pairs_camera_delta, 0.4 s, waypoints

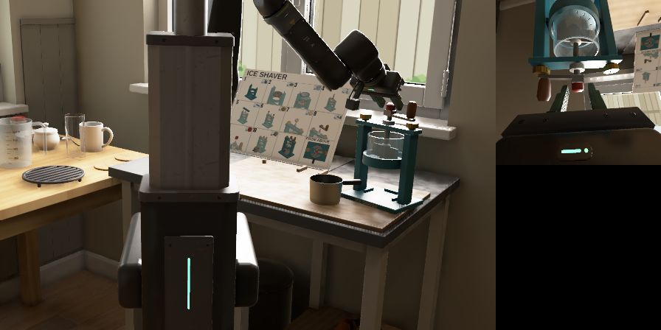R 346 -150 1472, 50 42 75, -76 -20 62, 38. Base. Camera 505, 3 -96 -27

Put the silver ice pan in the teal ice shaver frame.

position x=-1 y=-3 z=-3 rotation rx=-0.1 ry=+0.0 rz=+0.0 | base forward=+0 left=+0 turn_left=+0.0
